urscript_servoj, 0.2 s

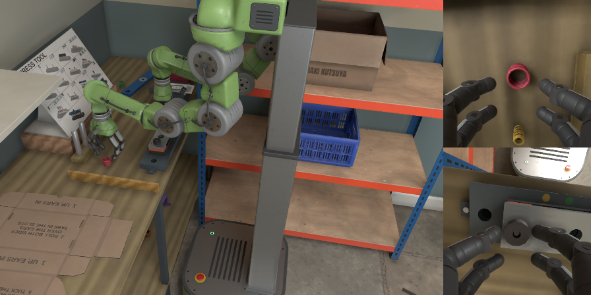R joints -9 -43 62 90 55 -142 -35, 354 -155 86, 0 0 -100, -16 99 0, 33, tips 19 -24 146, 18 24 147, -18 24 147, -18 -24 147. L joints -18 -6 60 42 140 119 -28, 507 62 47, -1 0 -100, 100 -10 -1, 47, tips 18 32 147, 18 -32 147, -18 -32 147, -18 32 146. Torso joints 752. Base. Camera -97 1131 985, 13 -78 -62, -98 -19 3
servoj([-0.1556, -0.7428, 1.0853, 1.5763, 0.9660, -2.4769, -0.6081]) # right
rq_move(189) # right
set_thumb([0.019, -0.024, 0.146]) # right
set_index([0.018, 0.024, 0.147]) # right
set_middle([-0.018, 0.024, 0.147]) # right
set_ring([-0.018, -0.024, 0.147]) # right
servoj([-0.3079, -0.1004, 1.0488, 0.7312, 2.4352, 2.0784, -0.4940]) # left
rq_move(159) # left
set_thumb([0.018, 0.032, 0.147]) # left
set_index([0.018, -0.032, 0.147]) # left
set_middle([-0.018, -0.032, 0.147]) # left
set_ring([-0.018, 0.032, 0.146]) # left
set_torso([0.752])
set_base([0.000, 0.000, 0.0000])

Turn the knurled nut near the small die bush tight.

servoj([-0.1863, -0.7029, 1.0156, 1.6312, 1.0085, -2.5317, -1.0236]) # right
rq_move(188) # right
set_index([0.018, 0.025, 0.147]) # right
set_thumb([0.018, 0.031, 0.147]) # left
set_ring([-0.018, 0.032, 0.147]) # left
set_base([0.000, 0.000, 0.0001])
